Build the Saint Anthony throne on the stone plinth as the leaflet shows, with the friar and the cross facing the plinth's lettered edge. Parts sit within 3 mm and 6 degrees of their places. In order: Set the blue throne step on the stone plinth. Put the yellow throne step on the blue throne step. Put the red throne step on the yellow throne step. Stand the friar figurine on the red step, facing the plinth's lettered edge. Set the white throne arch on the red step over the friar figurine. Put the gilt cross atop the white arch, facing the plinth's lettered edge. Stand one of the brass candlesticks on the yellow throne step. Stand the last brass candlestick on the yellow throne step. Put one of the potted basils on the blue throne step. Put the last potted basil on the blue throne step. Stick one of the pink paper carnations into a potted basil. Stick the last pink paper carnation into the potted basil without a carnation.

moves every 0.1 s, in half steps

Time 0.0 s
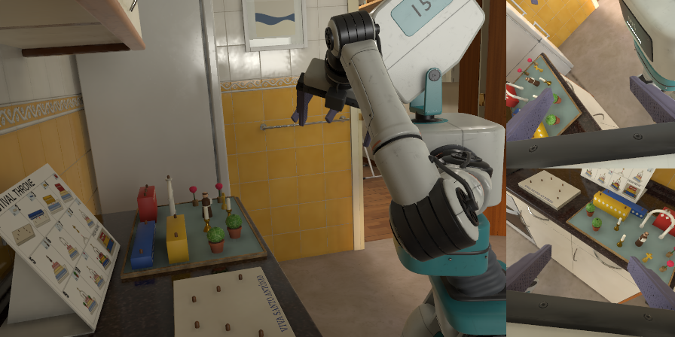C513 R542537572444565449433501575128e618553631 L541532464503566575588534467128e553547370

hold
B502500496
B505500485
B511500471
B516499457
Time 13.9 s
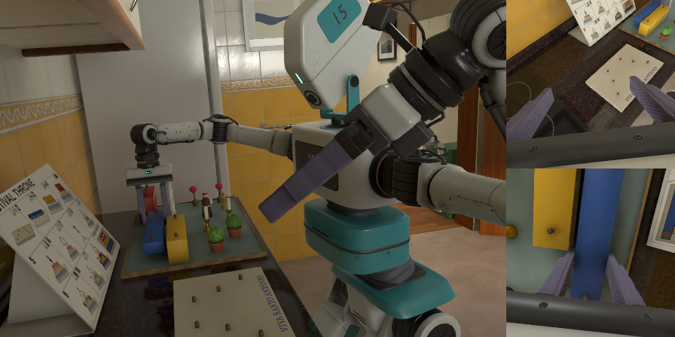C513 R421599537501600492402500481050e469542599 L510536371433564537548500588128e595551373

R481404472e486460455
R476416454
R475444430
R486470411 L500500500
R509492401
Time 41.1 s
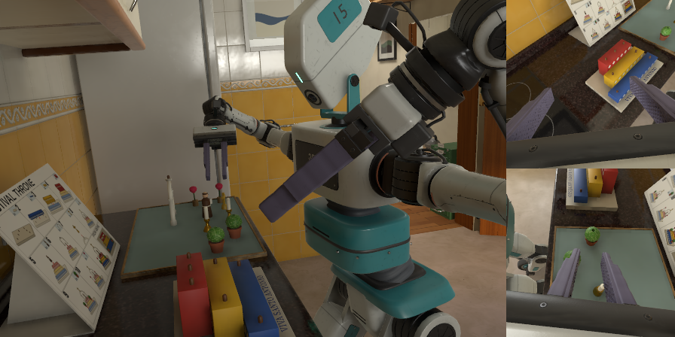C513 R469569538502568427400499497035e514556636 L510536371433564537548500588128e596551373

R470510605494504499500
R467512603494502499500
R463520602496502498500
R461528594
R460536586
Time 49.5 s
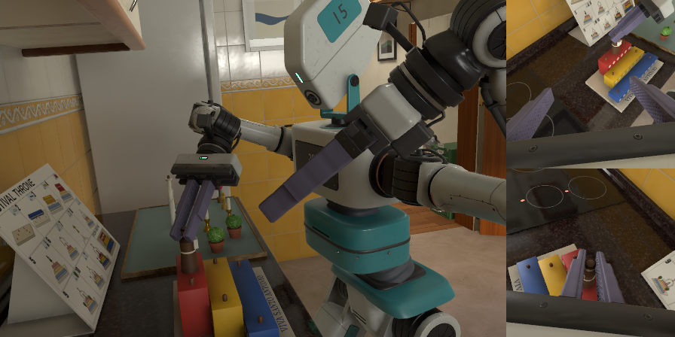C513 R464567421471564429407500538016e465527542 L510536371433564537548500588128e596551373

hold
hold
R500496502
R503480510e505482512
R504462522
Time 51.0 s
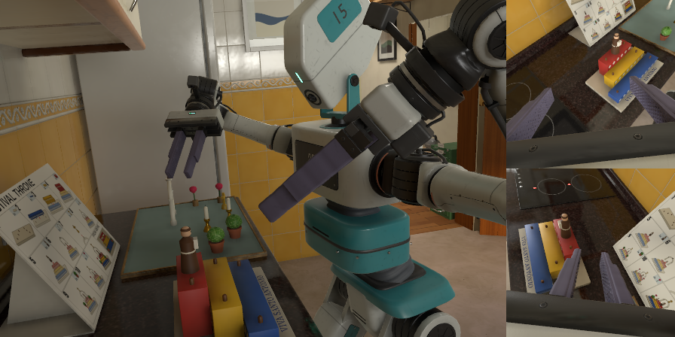C513 R456549469481563425403500525032e467531590 L510536371432564537548500588128e596551373

R467502603502488498500e530544586
R467500603502486500500
R465500604502486500500
R463498604502488500500
R465498604500488500500
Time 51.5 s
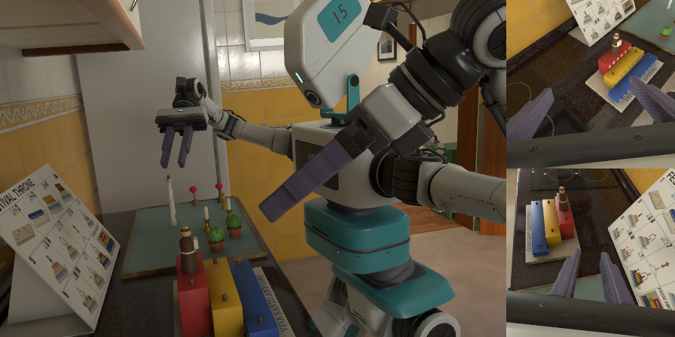C513 R447549497490564424401500513032e476542610 L510536371433564537548500588128e596551373

R465496604500486500500
R465496604502486500500
R465498602502488500500
R467500601502488500500
R467500603502488500500
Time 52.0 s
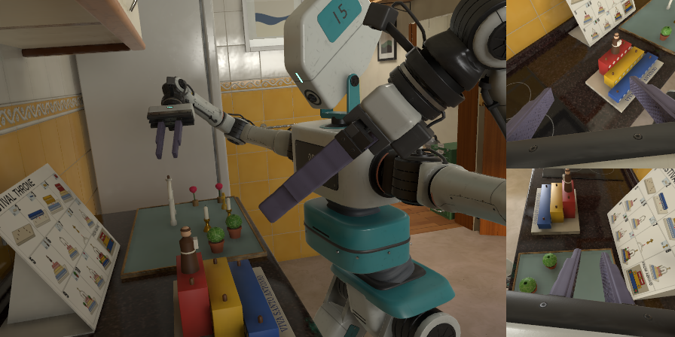C513 R438548526499564423400500501032e484548619 L510536371433564537548500588128e596551373

R468504605502486500500e515496511
R470508605502486500500e511496507
R472510605502488502500
R474516605502488500500
R476522605502488500500
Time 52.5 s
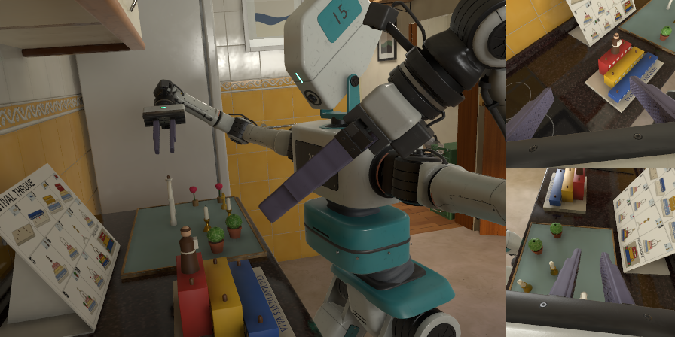C513 R430550555509563423401500488032e486547621 L510536371432564537548500588128e596551373

R477526599502488500500
R483526576502492500500
R489524551
R490524539504498500500e502482498
R489522537504496500500e504466496
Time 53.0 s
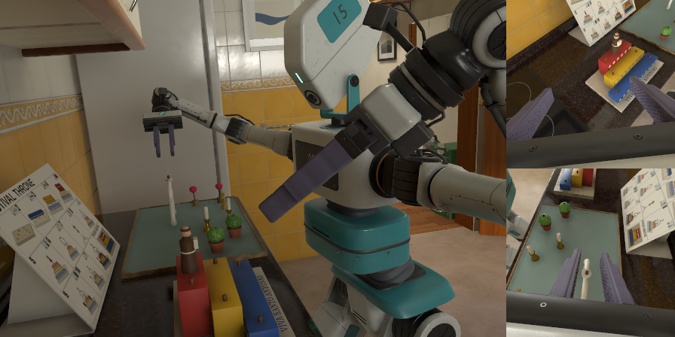C513 R426556574514564424402500482032e484546619 L510536371433564537548500588128e596551373

R490526541e506470497
R492548545e506492503
R492564541e503512506
R496562520500500500500e505518510
R500544502
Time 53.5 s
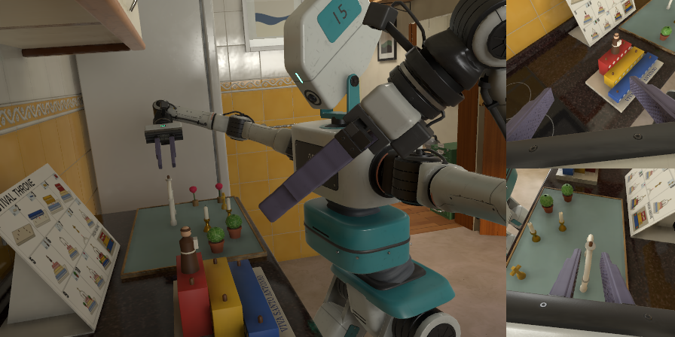C513 R424569583515564425402500480032e485545620 L510536371433564537548500588128e596551373

R502522498
hold
hold
hold
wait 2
R502498498
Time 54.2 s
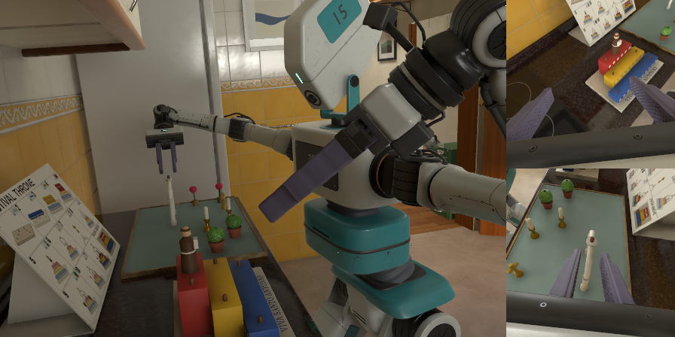C513 R424571583515564425402500480032e486546620 L510536371433564537548500588128e596551373

hold
R500500500
hold
hold
R501516494
R503534486
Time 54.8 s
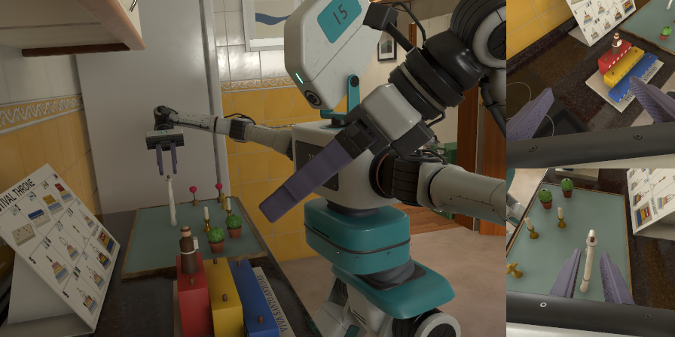C513 R425574582515564425402500480032e487546621 L510536371433564537548500588128e596551373

R502542484
R502540484
R503536488
R501528490
R501516494
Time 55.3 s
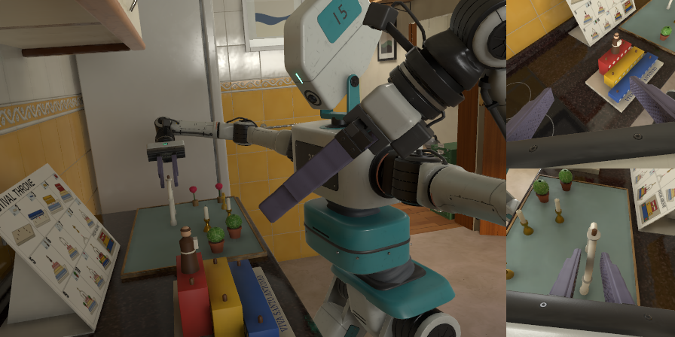C513 R425583578515564425402500480032e489550623 L510536371433564537548500588128e596551373

hold
hold
R500500500500498500468
hold
hold
